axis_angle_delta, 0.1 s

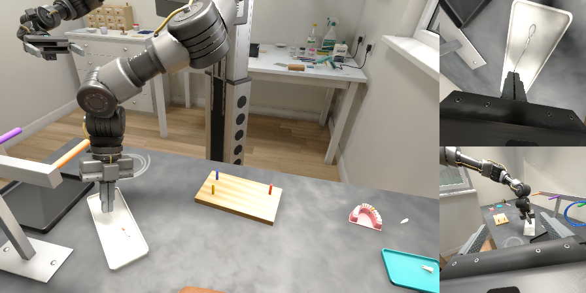R 538 -35 323, -14 99 -7, 98 15 14, 110. L 609 380 55, 30 28 -91, -95 13 -27, 1. Camera 693 881 527, -55 -63 -55, -76 65 3

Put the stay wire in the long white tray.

right position: 0.0 0.0 0.0
left position: 0.9 0.2 -2.2; rotation: -0.14 -0.78 0.61 0.6; gripper: 0.0
